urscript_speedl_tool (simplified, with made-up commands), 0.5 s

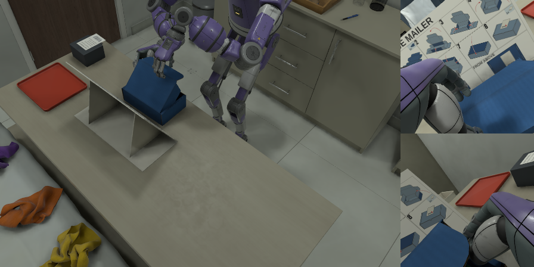R -233 1011 1185, -24 40 -88, -96 0 27, 1, tips 15 38 124, 20 54 125, 5 54 125, -12 55 121. L -117 936 1105, 2 100 2, 65 -3 76, 52, tips 15 -13 124, 21 -81 125, 4 -81 125, -12 -81 122. Base. Camera 1121, 2 77 64, 100 -3 0

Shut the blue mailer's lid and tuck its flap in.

right: speedl(in_tool([0.000, 0.000, 0.000, 0.00, 0.00, 0.00]), a=5)
right: rq_move(255)
right: set_thumb([0.000, 0.000, 0.000])
right: set_index([0.000, 0.000, 0.000])
right: set_middle([0.000, 0.000, 0.000])
right: set_ring([0.000, 0.000, 0.000])
left: speedl(in_tool([0.002, -0.003, 0.032, -0.12, 0.01, -0.02]), a=5)
left: rq_move(115)
left: set_thumb([0.000, 0.000, 0.000])
left: set_index([0.000, 0.000, 0.000])
left: set_middle([0.000, 0.000, 0.000])
left: set_ring([0.000, 0.000, 0.000])
set_base([0.000, 0.000, 0.000])
